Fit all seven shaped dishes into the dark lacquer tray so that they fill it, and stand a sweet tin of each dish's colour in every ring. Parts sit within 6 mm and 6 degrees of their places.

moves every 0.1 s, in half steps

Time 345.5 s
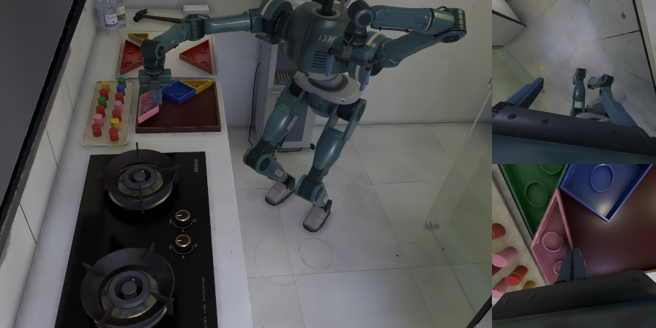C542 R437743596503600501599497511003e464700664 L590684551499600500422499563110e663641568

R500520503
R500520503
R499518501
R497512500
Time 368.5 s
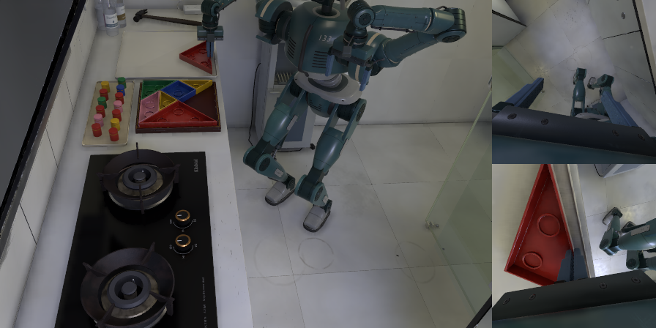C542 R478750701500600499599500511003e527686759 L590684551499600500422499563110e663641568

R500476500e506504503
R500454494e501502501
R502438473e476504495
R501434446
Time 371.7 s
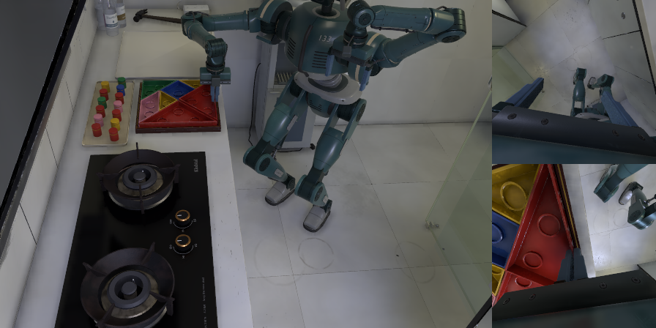C542 R488747611500600499599500511003e462704681 L590684551499600500422499563110e663641568

R500510500
hold
R500498500
hold
R500500500500500500517
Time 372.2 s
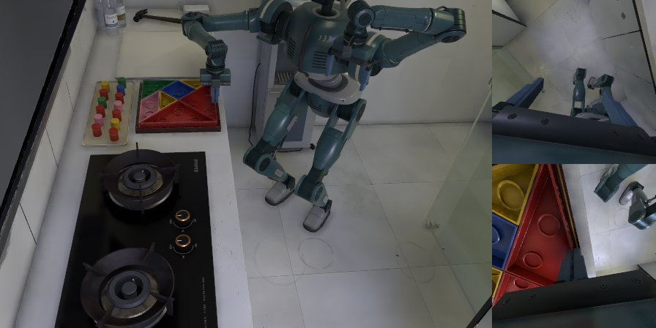C542 R488748611500600499599500511003e462705681 L590684551499600500422499563110e663641568

hold
hold
hold
R500498500
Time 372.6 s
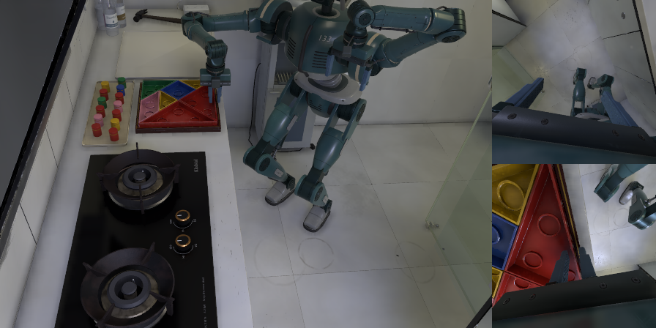C542 R488748611500600499599500511020e462705681 L590684551499600500422499563110e663641568

R500484500
R500466500500498500500
R500452500500492500500
R500444500500486500521
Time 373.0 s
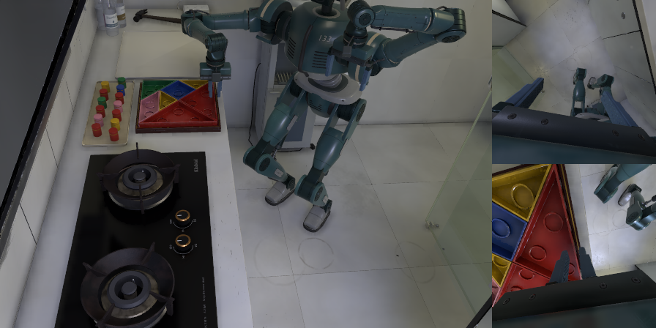C542 R488740611500600499599501515020e462703680 L590684551499600500422499563110e663641568

R500448500500484500500e499468493
R500460500500484500500e499462496
R500480500500490500500e500476497
Re500490500
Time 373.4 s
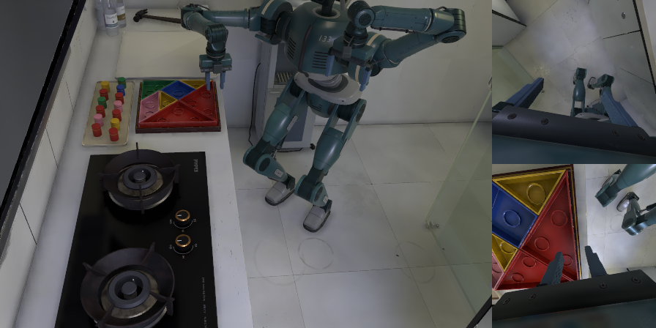C542 R488733611500600499597501524041e461697679 L590684551499600500422499563110e663641568

hold
R500500500
hold
hold
B501501500
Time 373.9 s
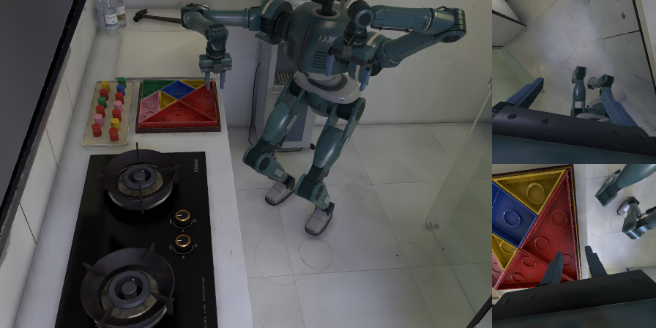C542 R488733611500600499597501524041e461696679 L590684551499600500422499563110e663641568

B506505500
B512511500
B519517500
B526522500
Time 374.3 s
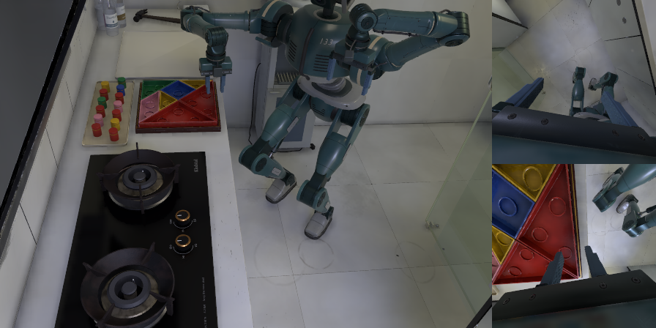C542 R488733605500600499597501524041e462696673 L591684545499600500422500563110e663641562

B531526500
B535530500
B538533500
B541535500
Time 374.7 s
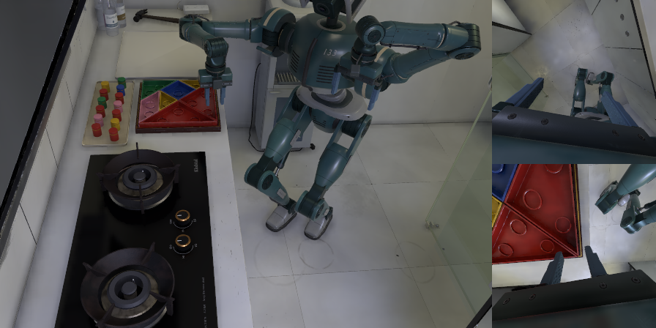C542 R489733585500600499597501524041e462696654 L591684526499600500422500563110e664641542

B542537500
B542537500
B541536500
B539534500
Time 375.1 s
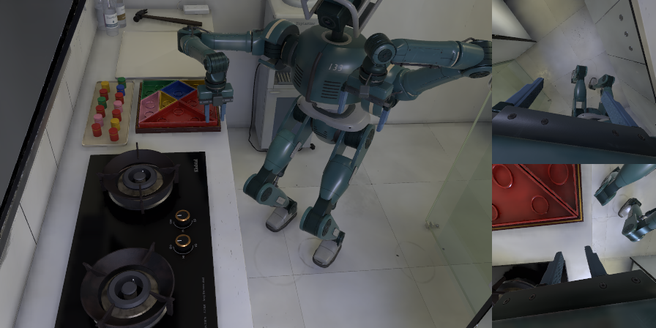C542 R490733558500600499597501524041e463696630 L593684499499600500422499563110e665641518

B536531501
B532527501
B528524500
B523519500
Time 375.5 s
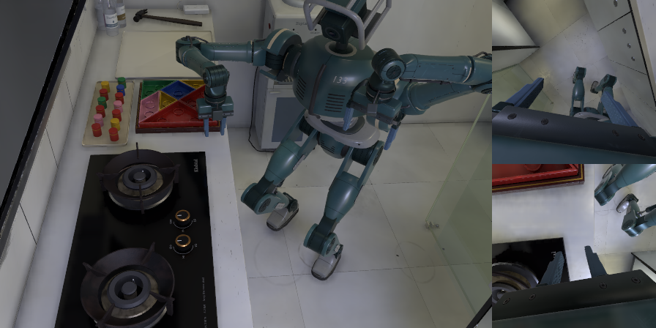C542 R490733542500600499597501524041e464696611 L593684483499600500422499563110e665641500

B516514500
B510508500
hold
hold
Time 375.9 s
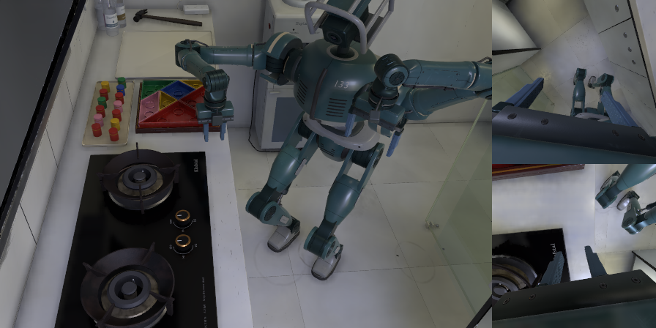C542 R490733536500600499597501524041e464696605 L593684477499600500422499563110e665641493

hold
hold
hold
R480502511
